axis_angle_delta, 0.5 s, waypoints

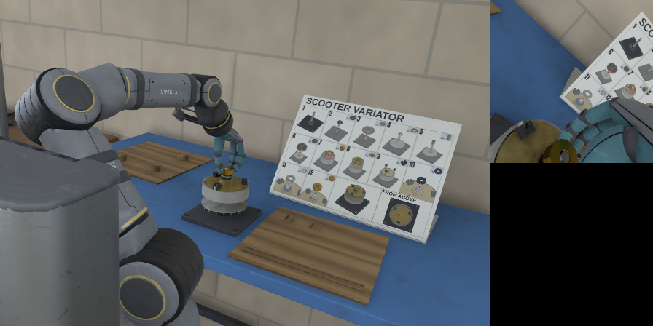R 470 122 127, 0 0 -100, 97 -25 1, 26, tips 14 20 104, 21 58 106, 5 59 105. Base. Camera -340 -296 456, 86 40 -32, 45 -89 9

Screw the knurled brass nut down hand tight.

position: -0.1 0.0 0.1; rotation: 0.00 0.02 1.00 28.9; gripper: 3.1; thumb: 0.0 -0.3 0.1; index: 0.0 0.3 0.0; middle: 0.0 0.3 0.0
base: 0.0 0.0 0.0
